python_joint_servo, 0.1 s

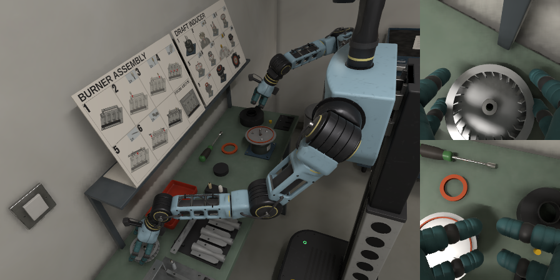R joints 40 77 -54 135 53 -66 136, 444 -240 186, 49 12 -87, 24 -97 0, 12, tips 19 -14 109, 19 14 109, -19 15 109, -19 -14 109. L joints 27 7 25 66 -8 -58 95, 603 479 29, 49 29 -82, 50 -86 0, 83, tips 19 50 131, 19 -50 131, -19 -55 129, -19 54 129. Torso joints 781. Base. Camera 42 786 876, 43 -66 -62, -88 -45 -13
right.servo_j([0.699, 1.346, -0.939, 2.358, 0.918, -1.152, 2.375])
right.gripper.move(0.012)
right.move_thumb(0.019, -0.014, 0.109)
right.move_index(0.019, 0.014, 0.109)
right.move_middle(-0.019, 0.015, 0.109)
right.move_ring(-0.019, -0.014, 0.109)
left.servo_j([0.480, 0.127, 0.445, 1.144, -0.146, -1.020, 1.654])
left.gripper.move(0.083)
left.move_thumb(0.019, 0.050, 0.131)
left.move_index(0.019, -0.050, 0.131)
left.move_middle(-0.019, -0.055, 0.129)
left.move_ring(-0.019, 0.054, 0.129)
torso.move(0.781)
base.move(0.000, 0.000, 0.000)

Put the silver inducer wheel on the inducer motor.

right.servo_j([0.699, 1.348, -0.939, 2.359, 0.918, -1.151, 2.375])
right.move_index(0.019, 0.014, 0.110)
right.move_ring(-0.019, -0.015, 0.109)
left.servo_j([0.458, 0.107, 0.439, 1.276, -0.139, -1.124, 1.631])
left.gripper.move(0.084)
left.move_middle(-0.019, -0.041, 0.131)
left.move_ring(-0.019, 0.041, 0.131)
